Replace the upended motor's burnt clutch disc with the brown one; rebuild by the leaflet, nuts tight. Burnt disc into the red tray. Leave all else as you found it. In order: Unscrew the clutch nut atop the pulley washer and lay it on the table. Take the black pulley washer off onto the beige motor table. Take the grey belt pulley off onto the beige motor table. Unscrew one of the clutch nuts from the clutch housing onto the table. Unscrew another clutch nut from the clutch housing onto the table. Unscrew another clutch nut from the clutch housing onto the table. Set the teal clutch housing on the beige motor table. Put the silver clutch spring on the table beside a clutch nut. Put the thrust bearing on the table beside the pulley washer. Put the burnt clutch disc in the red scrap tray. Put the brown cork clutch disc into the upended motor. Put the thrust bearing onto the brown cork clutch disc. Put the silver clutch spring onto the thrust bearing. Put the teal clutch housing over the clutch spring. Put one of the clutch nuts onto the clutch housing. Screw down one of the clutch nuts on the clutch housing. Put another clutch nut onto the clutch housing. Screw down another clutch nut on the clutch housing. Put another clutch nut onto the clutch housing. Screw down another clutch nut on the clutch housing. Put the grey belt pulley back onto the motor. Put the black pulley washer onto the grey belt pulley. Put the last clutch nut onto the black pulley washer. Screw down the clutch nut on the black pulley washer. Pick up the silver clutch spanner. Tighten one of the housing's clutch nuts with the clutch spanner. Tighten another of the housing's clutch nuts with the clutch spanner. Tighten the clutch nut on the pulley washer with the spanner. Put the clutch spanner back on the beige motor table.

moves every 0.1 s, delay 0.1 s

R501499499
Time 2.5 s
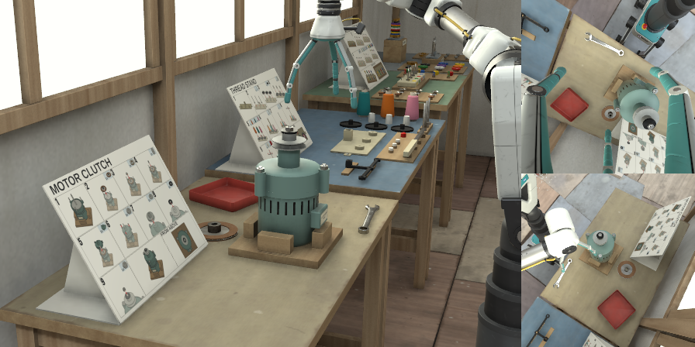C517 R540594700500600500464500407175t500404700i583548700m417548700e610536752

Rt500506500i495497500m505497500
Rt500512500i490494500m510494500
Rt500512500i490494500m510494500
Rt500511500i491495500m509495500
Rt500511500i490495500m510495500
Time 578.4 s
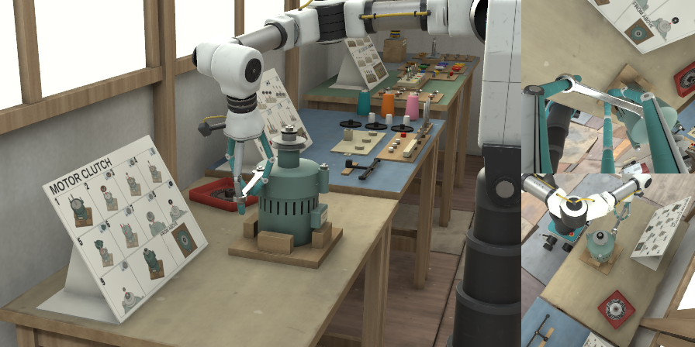C517 R494629621507596527524472593039t500434700i506502698m495502698e538543674

R494499501500502500500i492501497
R493499502500504500500m503500499
R494499503500505500500i497500499
R494499504500506500500t500499500i499499500
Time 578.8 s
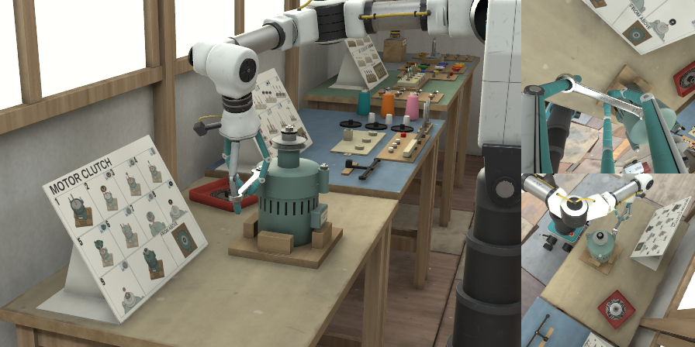C517 R492629622508596527526472593038t500435700i503502698m493502699e538543674

R495499504500507500500
R497498503i499500500m506499499
Rm507501498
R501498500501501500500m508501498
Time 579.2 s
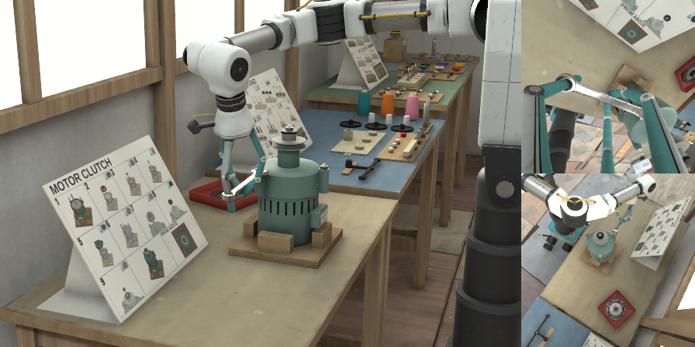C517 R490629624510596526533473590039t500434700i504502698m494502699e538543674

R501499499
Rm508500498
R500499499
R500499502500501500500
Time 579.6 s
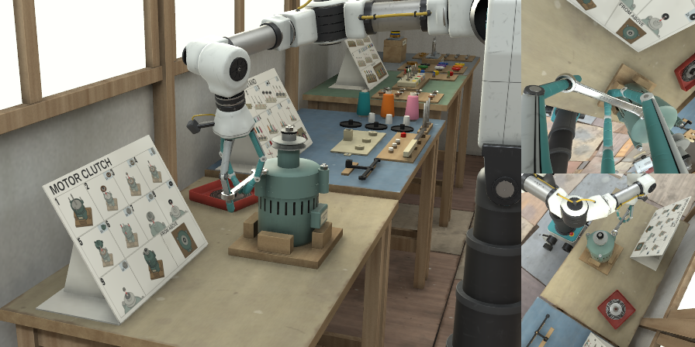C517 R490629624510596526534472590038t500435700i505502699m495502699e538543673

R499499505500503500500
R499499506500504500500
R498499506500504500500
R495499505500507500500
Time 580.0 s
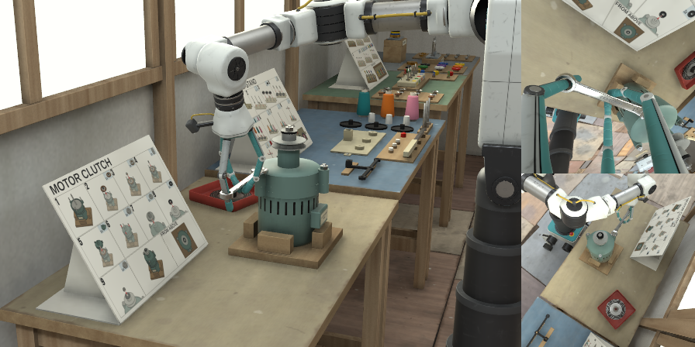C517 R489629626511596525537472589038t500434700i505502699m495502699e538543674

R491499505500511500500
R488499506501514500500
R486499507501515500500
R487499508501514500500m503500498
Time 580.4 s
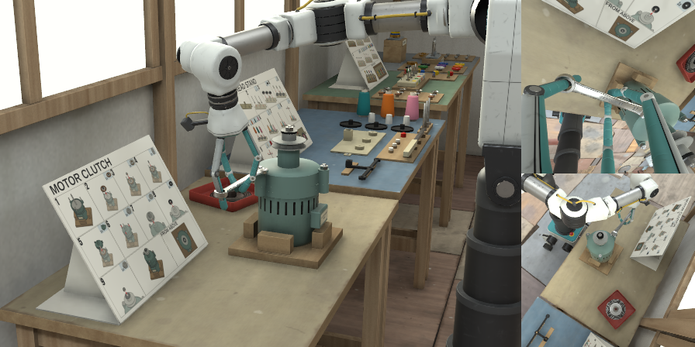C517 R487629628514596524547472584039t500434700i506502699m495502699e538544674

R489499507500512501500
R493498505500508501500m504500498
Rm507500498
R498499502501503500500m508501498
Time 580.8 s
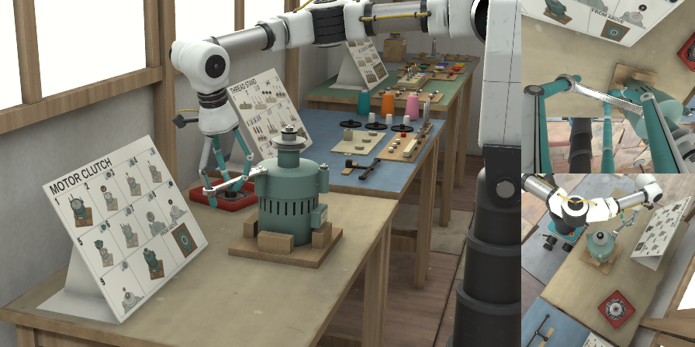C517 R484629630517596522557472577039t500434700i505502699m494502698e538545672

R498499501
hold
hold
R495499504500506500500
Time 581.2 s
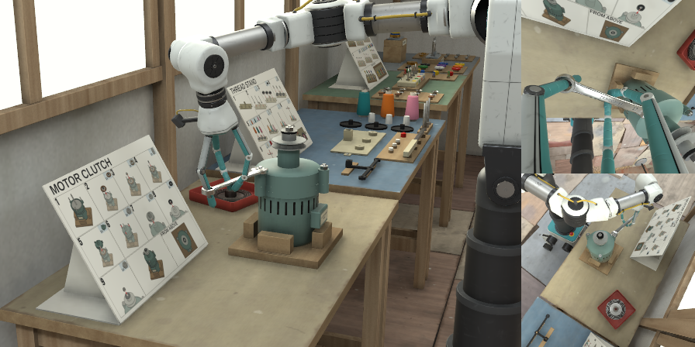C517 R484629630517596522558472576039t500434700i505502699m495502699e537545672

R491499507500510500500
R490499508500512500500
R491499508501511500500
R494499506501508500500
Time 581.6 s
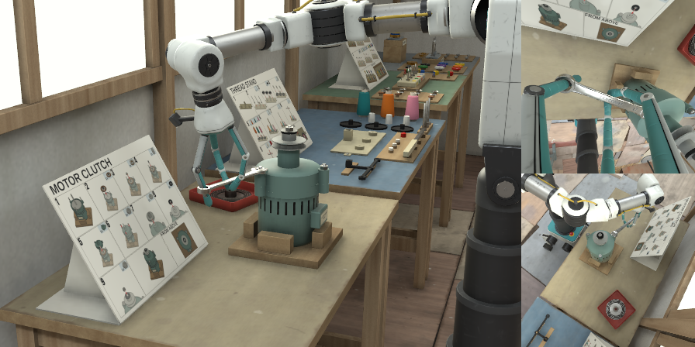C517 R482629631519596520564472572039t500434700i505502699m495502699e537545672

hold
hold
hold
R495499505501507500500
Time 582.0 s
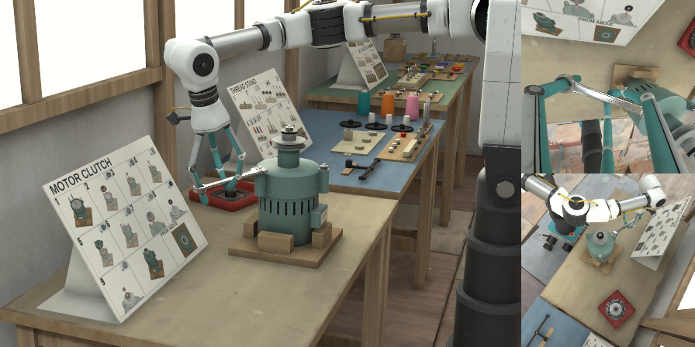C517 R481629632520596519567472568039t500434700i505502699m495502699e537545671

R492499508501511500500
R491499510500512500500
R492499509500511500500
hold
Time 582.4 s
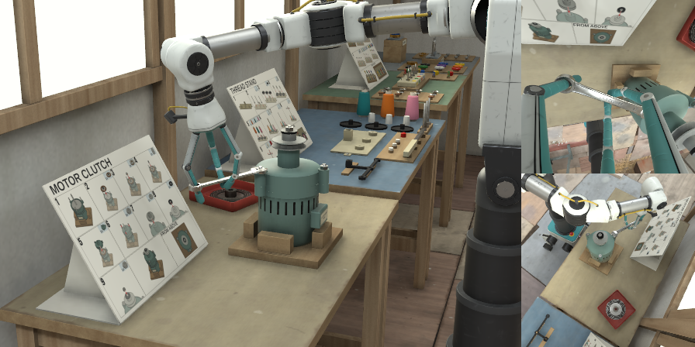C517 R479629634522596517573472562039t500434700i505502699m495502699e537545671

R497498504501505500500
hold
R498498503m504499498
Rm505499498
R498499504500503500500m507499498
R496499506500507500500
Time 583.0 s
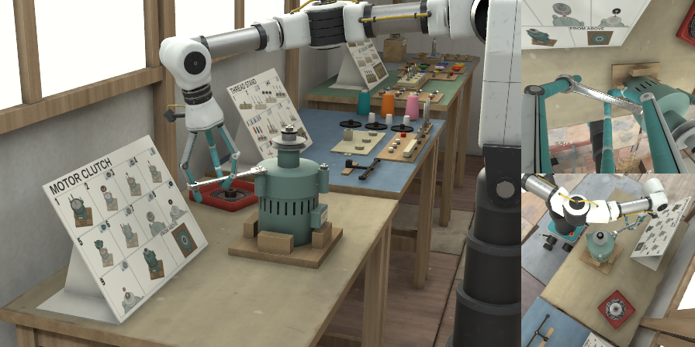C517 R479629634522596517576472559039t500435700i505502699m494502699e537546670

R493499509501511500500m508500498
R493499510501512500500
R494499510501510500500
R496498508500507500500
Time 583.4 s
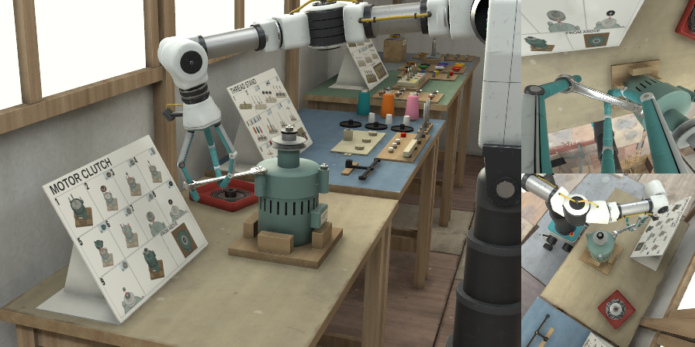C517 R477629636524596515580472553038t500435700i506502699m495502699e537546670

hold
R498499505501504500500
R498499504
hold
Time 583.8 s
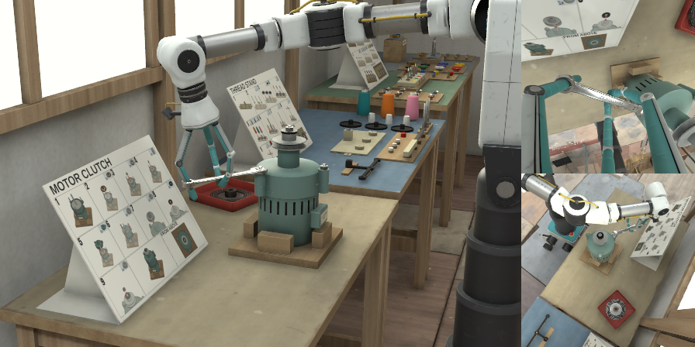C517 R477629637524596514582472550039t500434700i506502699m495502699e537546670

R497498505
R496498508500507500500
R494499511500511500500
R494499512500512500500
